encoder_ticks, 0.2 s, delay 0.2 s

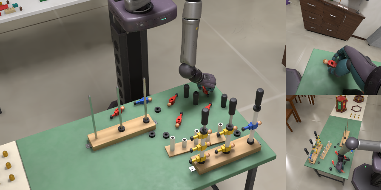R joints -20 72 -16 96 -92 -56 46, 427 178 25, -30 8 -95, 26 96 0, 17, tips 15 25 125, 15 70 125, 6 44 74, -10 40 67, -21 39 60. Torso joints 805. Base. Camera 1781 -709 1464, -68 28 -68, 41 91 -4
1818,2869,1862,3139,999,1413,2573,17,15,25,125,15,70,125,6,44,74,-10,40,67,-21,39,60,805,0,0,2048

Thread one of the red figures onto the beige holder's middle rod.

1821,2881,1865,3131,1005,1416,2567,7,15,32,125,16,64,125,6,44,75,-10,40,67,-22,39,59,805,0,0,2048
